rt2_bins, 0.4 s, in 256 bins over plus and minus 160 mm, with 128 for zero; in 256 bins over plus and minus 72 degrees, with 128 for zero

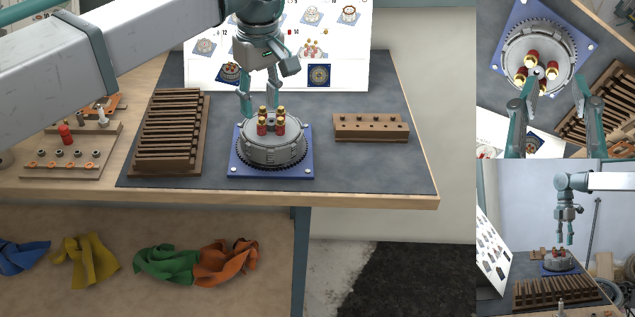R 640 -486 128, 0 0 -100, -58 82 0, 40. Base. Camera -12 -528 581, 74 10 -66, 9 -99 -5

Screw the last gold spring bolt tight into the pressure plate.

0 104 147 181 128 128 128 149 128 128 128
